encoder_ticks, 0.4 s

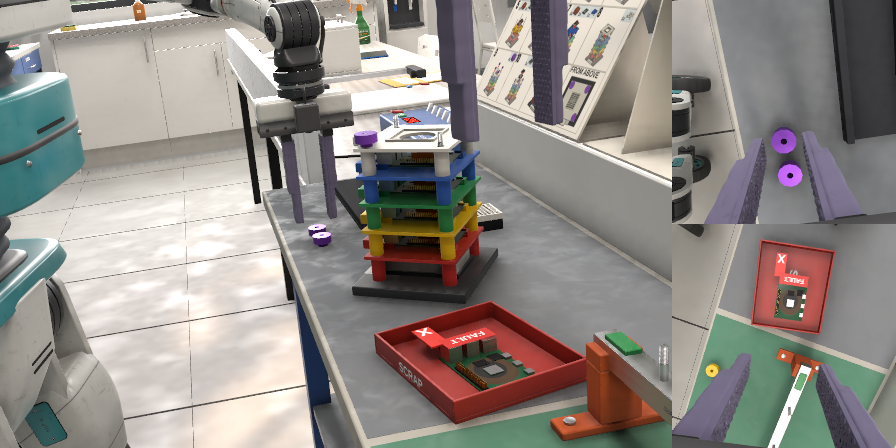R joints 105 29 -101 55 103 -94 90, 601 -265 249, 0 0 -100, 91 42 0, 64. L joints 74 53 -92 114 75 -80 -15, 396 226 40, 0 0 -100, 98 22 0, 36. Torso joints 386. Base. Camera 510 -901 379, -7 95 -30, 99 4 -11
3241,2380,902,2676,3215,973,3077,64,2889,2654,998,3348,2899,1133,1877,36,386,0,0,2048

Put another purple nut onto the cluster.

3241,2381,902,2676,3215,973,3077,64,2863,2646,987,3332,2872,1158,1876,36,386,0,0,2048
